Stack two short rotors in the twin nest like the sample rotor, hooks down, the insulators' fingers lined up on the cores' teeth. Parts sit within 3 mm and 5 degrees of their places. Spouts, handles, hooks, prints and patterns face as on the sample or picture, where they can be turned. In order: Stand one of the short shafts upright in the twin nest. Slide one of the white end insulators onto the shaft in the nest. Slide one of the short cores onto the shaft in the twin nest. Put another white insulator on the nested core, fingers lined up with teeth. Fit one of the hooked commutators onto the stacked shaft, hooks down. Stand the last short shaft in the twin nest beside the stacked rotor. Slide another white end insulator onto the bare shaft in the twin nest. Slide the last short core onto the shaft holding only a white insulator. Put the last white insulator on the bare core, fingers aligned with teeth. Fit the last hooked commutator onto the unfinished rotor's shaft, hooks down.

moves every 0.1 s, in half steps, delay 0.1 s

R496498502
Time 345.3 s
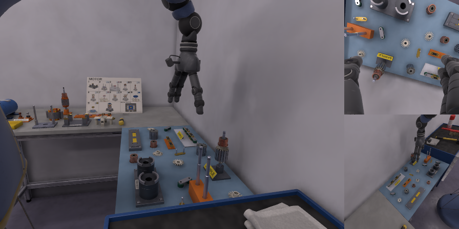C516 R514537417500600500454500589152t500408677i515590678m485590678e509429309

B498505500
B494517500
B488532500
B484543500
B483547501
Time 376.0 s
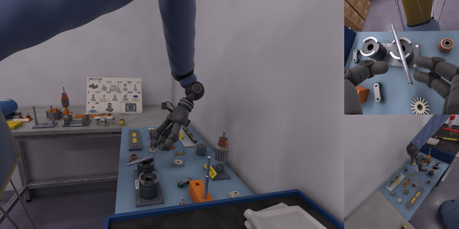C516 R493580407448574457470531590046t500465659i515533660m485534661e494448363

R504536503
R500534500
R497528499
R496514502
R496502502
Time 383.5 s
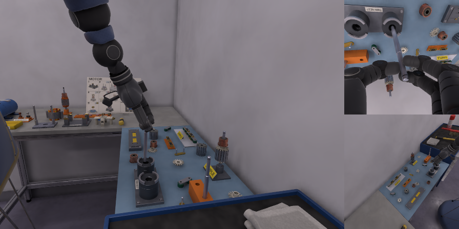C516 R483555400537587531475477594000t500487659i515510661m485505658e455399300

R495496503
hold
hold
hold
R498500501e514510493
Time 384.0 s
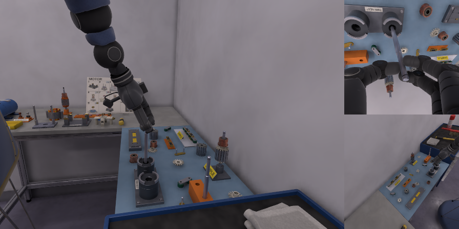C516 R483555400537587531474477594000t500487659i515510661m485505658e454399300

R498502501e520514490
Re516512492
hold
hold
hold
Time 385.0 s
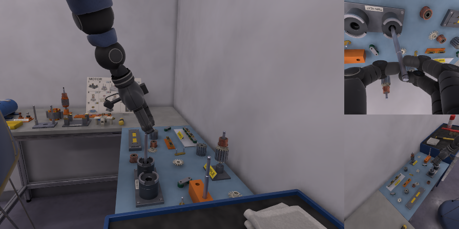C516 R483556401533587535463478590000t500487659i515510661m485505658e464408289

R494500501502462499500e567592400
R495500503502464499500e560596406
R495502503502466499500e556598414
R495504503502468499500e550596424
R496506502502476499500e537578444
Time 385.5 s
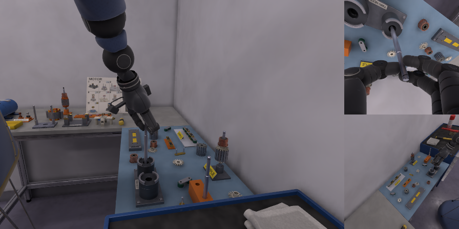C516 R482557401520587545436477573000t500487659i515510661m485505658e479431267

R496508502502484499500e526558463
R496514502e525546479
R496520502500498500500e528544489
R496530500e534556492
R496534500e538564490
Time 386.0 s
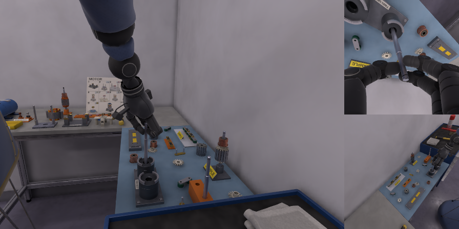C516 R482562401516586548429476566000t500487659i515510661m485505658e486443263

R497530499e531558491
R498522501e523546493
R496510502e514528493
hold
hold
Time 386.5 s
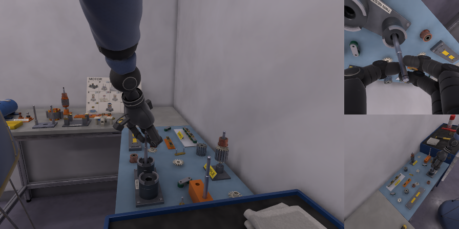C516 R482568401516586548429476566000t500487658i515510660m485505658e492451263

hold
R498502501t500502499i500495497e504518489
Rt500501500i500498499e509528487
R498500501t500499500i500501500m500501500e511532486
R498494501t500498500i500502501m500503500e508526485
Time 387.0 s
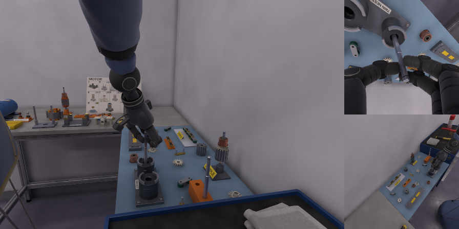C516 R482569401516586548429476566000t500487659i515511660m485505658e493455262

R496476502t500496500i500503500m500504500e496510482
R496454502t500496500i500504500m500505500
R495438509497500499500t500488500i500511499m500515501
R493438521496500500500t500482501i500518500m500522502
R493462553492500502500t500484500i500518500m500522502e501452562
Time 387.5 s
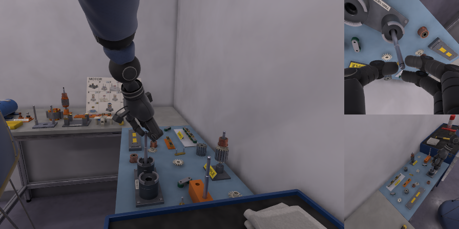C516 R482559402516587547429477566017t500478659i515519660m485516659e490450262

R491490582491500504500m500514501e515450611
R491510600488502504500
R489520604487502504500
R488526602487500504500e520482644
R486528603488500504500e514488645
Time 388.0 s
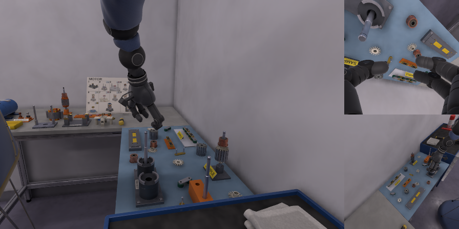C516 R480560424513592537430481569047t500465659i515534660m485534660e495438300

R489530604488500504500e510498642
R487532605488502504500e506506640
R488534606488502504500e501512638
R489534604488500504500e495518634
R489534604487500504500e491524631
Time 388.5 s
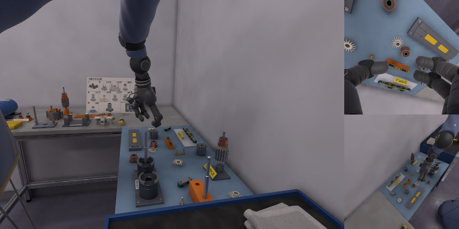C516 R478569452509596526432487572047t500465659i515534660m485534660e495439339

R489534604487502504500e486528630
R487536605488502504500e481532628
R489536604488500504500e476536623
R489536604488500504500e470540624
R490534605488502504500e462544626
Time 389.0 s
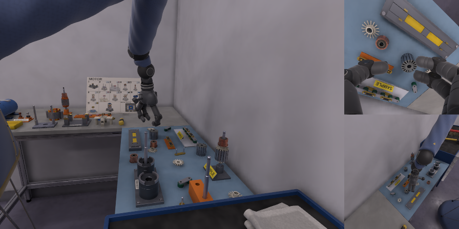C516 R475579479504599513432493573047t500465659i515534660m485534660e488447374

R487534605488502504500e455548625
R489534604488500504500e448552621
R490532597490500503500e445552614
R489528586490500503500
R492520566
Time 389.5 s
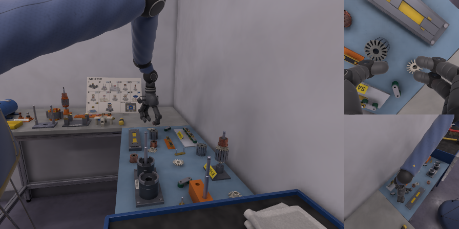C516 R473589506500600502433499575047t500465659i515534660m485534660e474459405

R495512545
R497502521
R498498505
hold
R499498498
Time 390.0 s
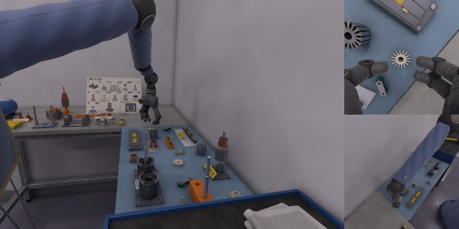C516 R472591514500600500433500574047t500465659i515534660m485534660e470462410

hold
hold
hold
R499498498
hold
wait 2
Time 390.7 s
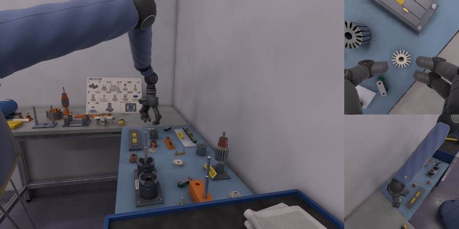C516 R472591514500600500433500574047t500465659i515534660m485534660e470462410

R500508500
R500522500
R500536500
R499540498
R499532498e515542508
R499520498e516540505
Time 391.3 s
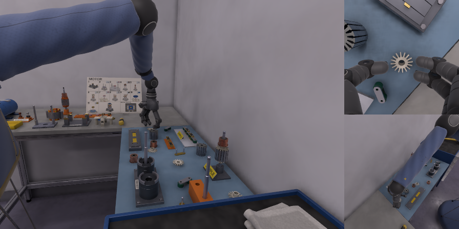C516 R473599514500600500433500574047t500465659i515534660m485534660e473469412

R499510498
hold
hold
hold
Rt500503500i500496500m500496500
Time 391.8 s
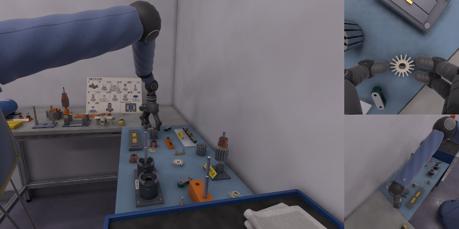C516 R473601514500600500433500574047t500465659i515534660m485534660e474471411

Rt500504500i500495500m500495500
Ri500495500m500495500
Rt500506500i500495500m500495500
Ri500495500m500495500
Ri500495500m500495500
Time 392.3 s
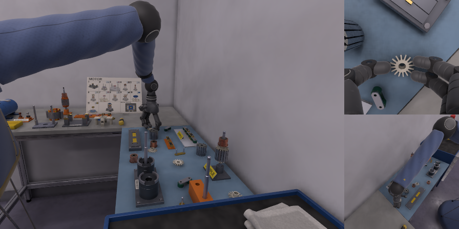C516 R473601514500600500433500574036t500470659i515528660m485528661e474471411

Rt500500499i500499499m500498499
Rt500502497i500498498m500497498
Rm500498498
Rt500504498i500497499m500497499
hold
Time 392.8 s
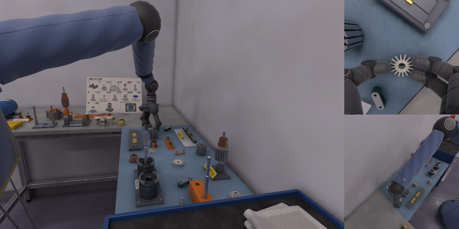C516 R473601514500600500433500574036t500469658i515527660m485527660e474471411

hold
R498476496
R499454489
R502436463
R506428435500498500500
R509430415e533440426
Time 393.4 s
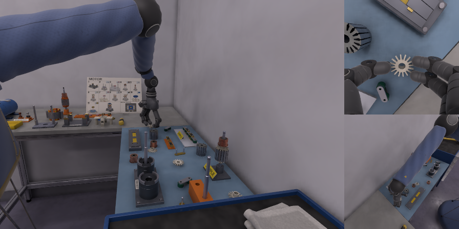C516 R473592509500600500433500574036t500469658i515527660m485527660e477463403

R509436406498496501500
R509442402
R509446400498496501500
R510448399e528456408
R510450399498498501500e522456409
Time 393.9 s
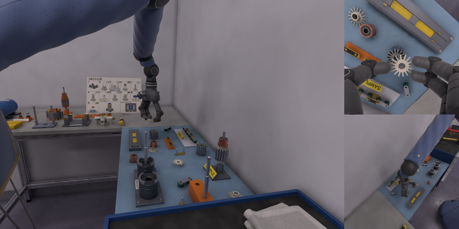C516 R476576484501600501431500572036t500469658i515527660m485527660e486448378

R510450397498496501500e520460405
R509452395e519464404
R509456395496496502500e517468403
R510456397e514472402
R511458396498498501500e510474399
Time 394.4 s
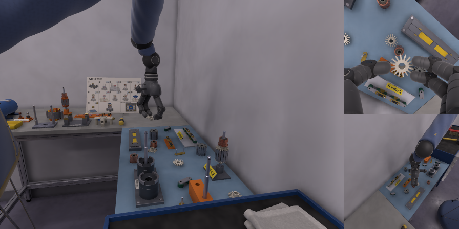C516 R479564456500600501428500570036t500469658i515527660m485527660e491437351

R510460395498496501500e507476396
R510462393e504480395
R510466393497498499500e501484394
R510468393497496499500e499486394
R510472393e494490394
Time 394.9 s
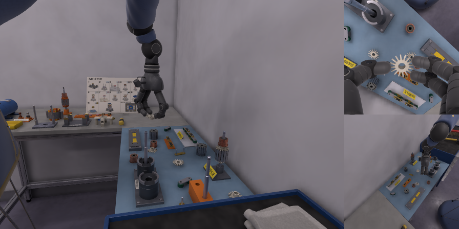C516 R482555428501600501427500568036t500469658i515527660m485527660e491431321

R509480400496498502500e495498400
R508488411496498502500e496504411
R506496435498498501500e498506436
R504500458
R501502479
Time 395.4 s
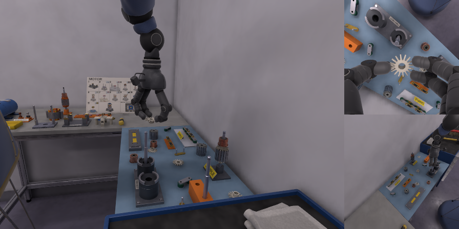C516 R485552405500600501425499566036t500469658i515527660m485527660e490431300

hold
hold
R496496502
hold
hold
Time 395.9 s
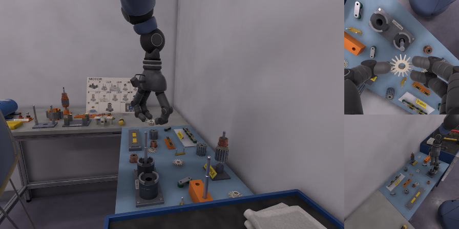C516 R485552403500600500425500566036t500469658i515527660m485527660e490431299

R496498502
hold
R495496503
R496496502
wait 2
R488500490
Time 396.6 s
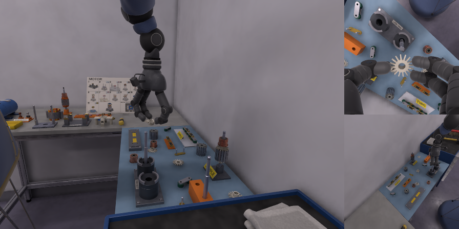C516 R485552404500600500425500566036t500469658i515527660m485527660e490431299

R481504480
R480506478
R482508482
R488510488
R492512493500502500500
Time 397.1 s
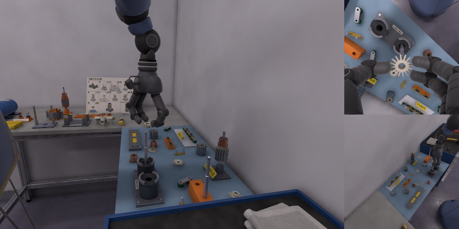C516 R481554399500600500425500566036t500469658i515527660m485527660e490433296

R494514496
R496516500
R496522502e508510507
R496530502
R496544500
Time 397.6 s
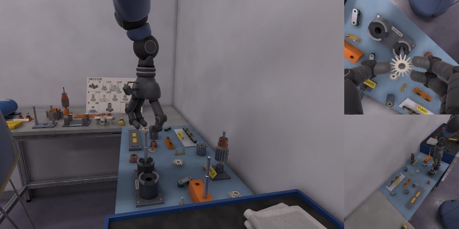C516 R481559398500600500426500567035t500469658i515527660m485527660e492435297

R497560499
R498570501e529540519
R498576501e529540522
R497574499
R496566500
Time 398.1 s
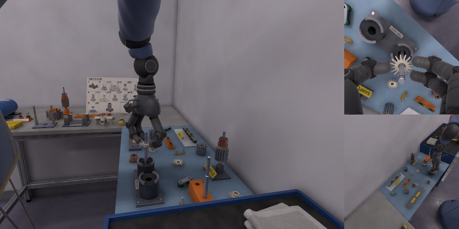C516 R481575399500600500426500567035t500469658i515527660m485527660e499444302

R496552500
R497540499
R497522499
hold
hold
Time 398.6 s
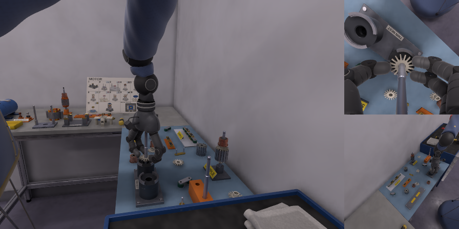C516 R481585398500600500426500567035t500469658i515527660m485527660e502449304

R496504502t500503500i500498500
Rt500501500i500499500m500499500
R498500501t500499500i500501500m500501500
R498494501t500498500i500502500m500502500
R498476501t500496500i500504500m500504500e490486494
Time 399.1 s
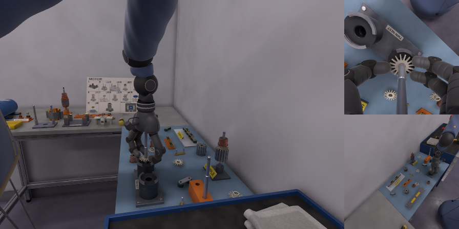C516 R481585398500600500426500567037t500468658i515528660m485528660e502449304

R496452502t500495500i500505500m500505500e481472485
R496420500i500506500m500506500e472460474
R496398500t500498500i500504500e464452468
R498396501e464452468
R498410510e469460482
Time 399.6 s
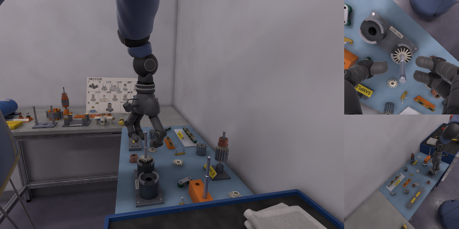C516 R481564398500600501426500567048t500464658i515534660m485534660e494437298

R498448537498502501500
R496486569498504501500
R496514596498506501500e514504596
R496524605500506500500e513510607
R493530608500506500500e514518609
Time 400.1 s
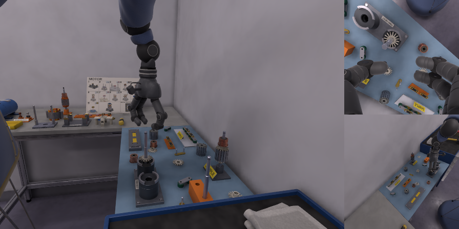C516 R481561417500600499428500570048t500464658i515534660m485535660e493434316

R492532606502508499500e511524608
R494534606502508499500e509528605
R495534607502506499500e507532606
R497536606502506499500e502534604
R497538606503506496500
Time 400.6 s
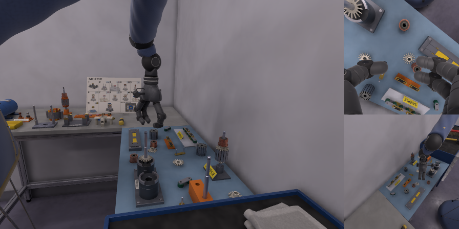C516 R480570445499600499433500574048t500464658i515534660m485535660e494441346

R496538605503506496500
R494538606502508499500e493542599
R496538605502508499500e486542598
R498538604502506499500e482544596
R497538597504506498500e483546588
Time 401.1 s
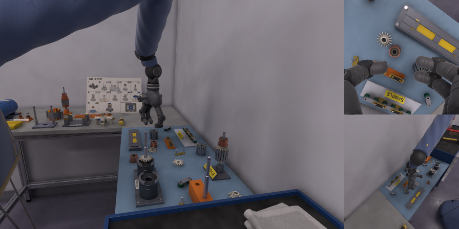C516 R479581473499600499437501578048t500464658i515534660m485535660e490451373

R497534584504506498500e484542577
R497524562
R498516541
R498506519
R496502506
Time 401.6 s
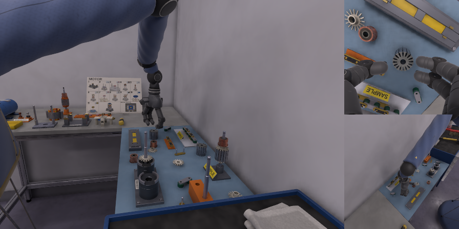C516 R479587487500600500439500580048t500464658i515534660m485535660e487457386

hold
hold
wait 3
R500498500
hold
hold
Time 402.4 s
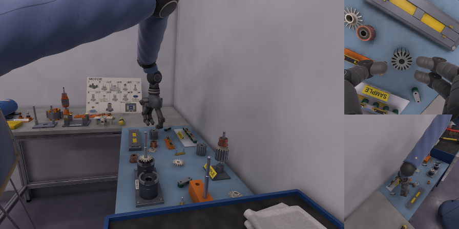C516 R479587487500600500439500580048t500464658i515534660m485535660e487457386

hold
R496512502
R496526500
R497540499
R498546501
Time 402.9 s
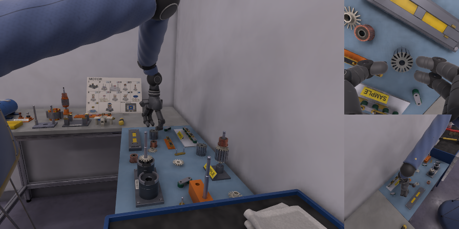C516 R479591487500600500439500580048t500464658i515534660m485535660e489461387

R498540501
R498524501e499516512
R497510499
hold
hold
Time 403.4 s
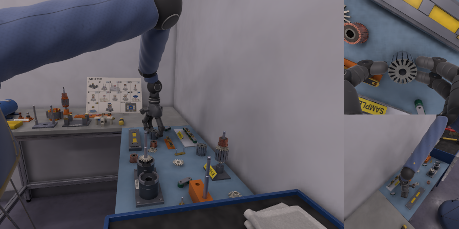C516 R479599487500600500439500580048t500464658i515534660m485535660e489464388

Rt500504500i500496500m500496500
Rt500505500i500495500m500495500
Ri500495500m500495500
Rt500501500i500495500m500500499
Rt500505499i500497499m500496499
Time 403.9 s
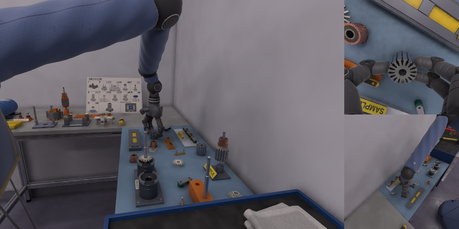C516 R479599487500600500439500580041t500468658i515530660m485531660e489464388

Rt500515495i500490496m500489496
Rt500523489i500483492m500481492
Rt500524488i500481491m500480491
Rt500524488i500480491m500479491
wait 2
R496476497
R497454490
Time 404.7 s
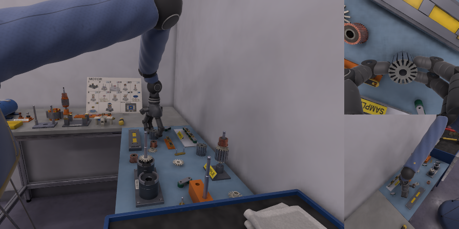C516 R479599487500600500439500580038t500470658i515530660m485531660e489464388

R502434463
R503424434499498498500
R505424415e513444422
R505426411498496501500e512446416
R506430408e511450410
